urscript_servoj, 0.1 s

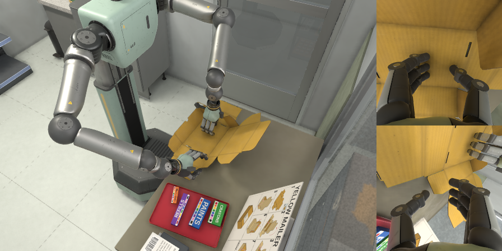R joints 66 64 -96 90 -25 25 23, 573 -244 902, 29 72 -63, -23 69 69, 40, tips 0 -30 145, 23 28 147, 0 28 147, -23 28 147. L joints 88 5 -115 82 -64 1 75, 507 -7 860, 1 -1 -100, 5 100 -1, 40, tips 0 30 144, 23 -27 146, 0 -27 146, -23 -27 146. Torso joints 801. Base. Camera 888 -810 1934, -35 54 -77, 86 52 -3
servoj([1.1551, 1.1159, -1.6670, 1.5669, -0.4319, 0.4366, 0.4080]) # right
rq_move(174) # right
set_thumb([0.000, -0.030, 0.145]) # right
set_index([0.023, 0.028, 0.147]) # right
set_middle([0.000, 0.028, 0.147]) # right
set_ring([-0.023, 0.028, 0.147]) # right
servoj([1.5276, 0.0926, -1.9993, 1.4333, -1.1231, 0.0120, 1.3045]) # left
rq_move(174) # left
set_thumb([0.000, 0.030, 0.144]) # left
set_index([0.023, -0.027, 0.146]) # left
set_middle([0.000, -0.027, 0.146]) # left
set_ring([-0.023, -0.027, 0.146]) # left
set_torso([0.801])
set_base([0.000, 0.000, 0.0000])

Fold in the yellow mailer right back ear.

servoj([1.1521, 1.1116, -1.6635, 1.5552, -0.4235, 0.4485, 0.4066]) # right
rq_move(175) # right
set_thumb([0.000, -0.029, 0.145]) # right
set_index([0.023, 0.027, 0.147]) # right
servoj([1.5011, 0.0959, -2.0147, 1.4158, -1.0913, -0.0008, 1.2850]) # left
rq_move(205) # left
set_thumb([0.000, 0.018, 0.142]) # left
set_index([0.023, -0.022, 0.145]) # left
set_middle([0.000, -0.021, 0.145]) # left
set_ring([-0.023, -0.022, 0.146]) # left
set_torso([0.799])
set_base([0.000, 0.000, 0.0001])
